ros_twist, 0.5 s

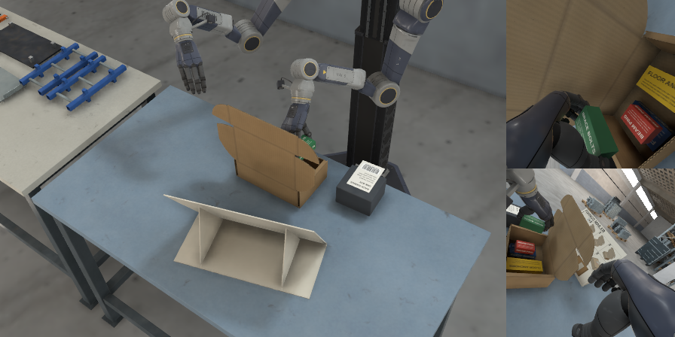R 560 -295 1130, 15 20 -97, 59 77 24, 70, tips 15 4 124, 21 89 126, 4 89 126, -13 89 122, -27 88 110. L 526 64 1010, 5 42 -91, -99 11 0, 74, tips 15 -2 124, 21 -91 125, 5 -92 125, -12 -92 121, -28 -89 109. Base. Camera 1564 762 2284, -51 -44 -74, -59 80 -7

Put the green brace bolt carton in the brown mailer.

right_twist: {linear: {x: 0.000, y: -0.001, z: 0.000}, angular: {x: 0.00, y: 0.00, z: 0.00}}
right_gripper: {position: 0.070}
right_thumb: {thumb_x: 0.000, thumb_y: 0.000, thumb_z: 0.000}
right_index: {index_x: 0.000, index_y: 0.000, index_z: 0.000}
right_middle: {middle_x: 0.000, middle_y: 0.000, middle_z: 0.000}
right_ring: {ring_x: 0.000, ring_y: 0.000, ring_z: 0.000}
right_little: {little_x: 0.000, little_y: 0.000, little_z: 0.000}
left_twist: {linear: {x: 0.037, y: -0.198, z: -0.071}, angular: {x: 0.01, y: 0.01, z: 0.17}}
left_gripper: {position: 0.059}
left_thumb: {thumb_x: 0.000, thumb_y: 0.000, thumb_z: 0.000}
left_index: {index_x: 0.000, index_y: 0.000, index_z: 0.000}
left_middle: {middle_x: 0.000, middle_y: 0.000, middle_z: 0.000}
left_ring: {ring_x: 0.000, ring_y: 0.000, ring_z: 0.000}
left_little: {little_x: 0.000, little_y: 0.000, little_z: 0.000}
cmd_vel: {linear: {x: 0.000, y: 0.000}, angular: {z: 0.000}}
